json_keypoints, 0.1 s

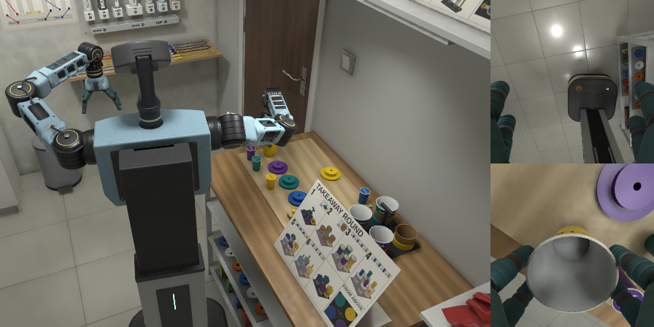R 505 -509 94, 0 0 -100, -75 66 0, 67, tips 19 -42 131, 19 41 131, -19 42 131, -19 -42 131. L 524 181 330, 0 0 -100, 0 -100 0, 112, tips 19 66 131, 19 -66 131, -19 -66 131, -19 66 131. Base. Camera -1057 -8 1207, 77 -19 -61, -23 -97 2
{"right": {"points": [504.9, -508.9, 214.1, 537.3, -537.8, 94.1, 472.2, -480.8, 94.0], "thumb": [18.7, -41.9, 131.2], "index": [18.6, 40.8, 131.0], "middle": [-18.6, 41.6, 131.0], "ring": [-18.6, -42.0, 131.1]}, "left": {"points": [524.2, 181.1, 449.5, 524.1, 115.4, 329.4, 524.0, 247.1, 329.6], "thumb": [18.6, 66.1, 131.0], "index": [18.6, -66.1, 131.0], "middle": [-18.6, -66.1, 131.0], "ring": [-18.6, 66.1, 131.0]}, "base": [0.0, 0.0, 0.000]}

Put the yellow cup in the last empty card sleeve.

{"right": {"points": [504.6, -509.0, 221.9, 536.3, -537.3, 102.0, 472.6, -481.5, 101.9], "thumb": [18.7, -40.8, 131.3], "index": [18.6, 39.6, 131.1], "middle": [-18.6, 40.3, 131.1], "ring": [-18.6, -40.5, 131.2]}, "left": {"points": [524.1, 181.1, 449.5, 524.0, 115.4, 329.5, 523.9, 247.1, 329.6]}, "base": [-0.1, 0.0, 0.000]}
